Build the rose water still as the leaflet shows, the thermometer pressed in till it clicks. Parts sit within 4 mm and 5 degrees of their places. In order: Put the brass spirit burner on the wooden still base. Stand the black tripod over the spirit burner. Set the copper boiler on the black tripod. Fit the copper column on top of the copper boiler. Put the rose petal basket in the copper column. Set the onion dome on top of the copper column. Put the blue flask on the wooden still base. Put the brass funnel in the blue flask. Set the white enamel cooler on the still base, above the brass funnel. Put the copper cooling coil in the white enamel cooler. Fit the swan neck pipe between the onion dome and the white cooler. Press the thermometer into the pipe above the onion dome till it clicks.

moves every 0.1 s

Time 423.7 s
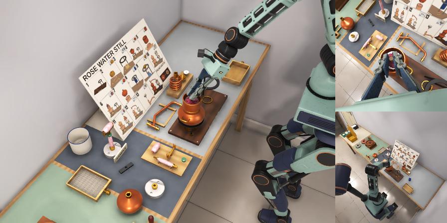C547 R524736496446582480465500594013e621616503

R500503500
R500502500
hold
hold
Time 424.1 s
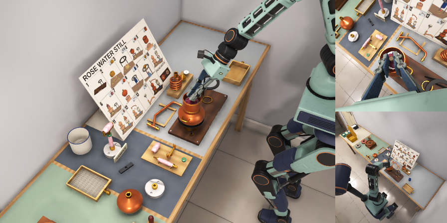C547 R523738497446582480466500594013e620616503

hold
R501500500500500500517
hold
hold
R500500500
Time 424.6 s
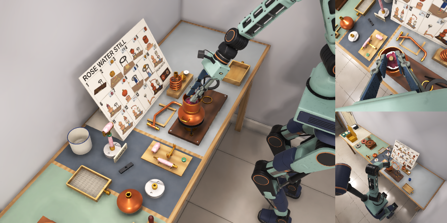C547 R524738497446582480466500594030e620616503

hold
hold
R501498500
R502493501
R505487502
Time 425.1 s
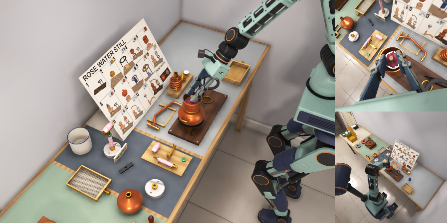C547 R524736497446582480465500594030e621615503

R508480503
R508479503
R506484502
R504492501
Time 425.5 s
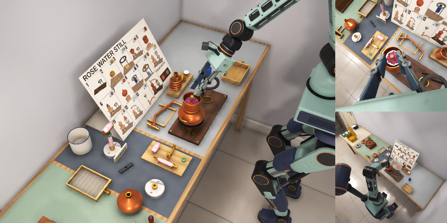C547 R527729498446582480465500594030e629612502

R502497500
R500499499
hold
hold
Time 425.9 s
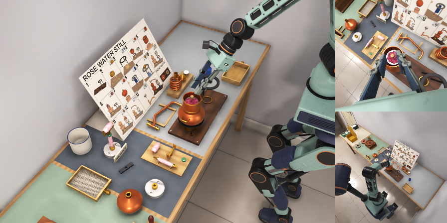C547 R528728498446582480466500594030e630612502

B500501500
B498505500
B496510500
B495516500
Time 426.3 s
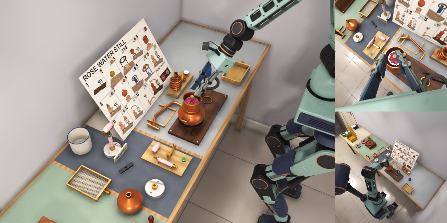C547 R527728495446582480465500594030e629612500

B494521500
B492525500
B490529500
B489532500
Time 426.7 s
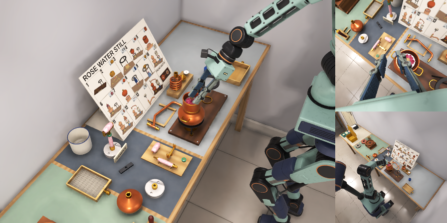C547 R525728483446582480465500594030e627612489

B489534500
B488535500
B488537500
B488537500
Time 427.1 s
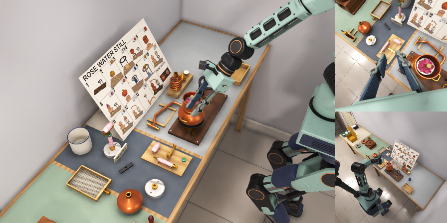C547 R522728467446582480466500594030e625612473

B488536500
B489534500
B490532500
B491529500
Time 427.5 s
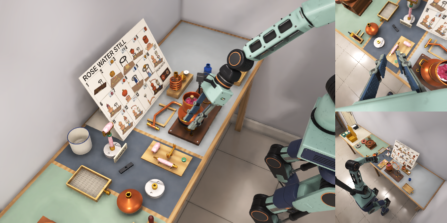C547 R520728453446582480466500594030e622612458

B492525500
B493521499
B494516499
B496511500
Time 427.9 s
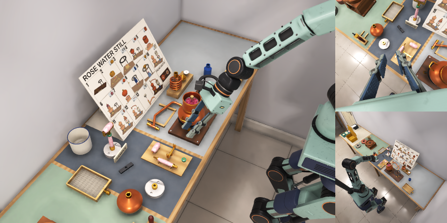C547 R518728443446582480466500594030e620612448

B498506501
hold
hold
hold
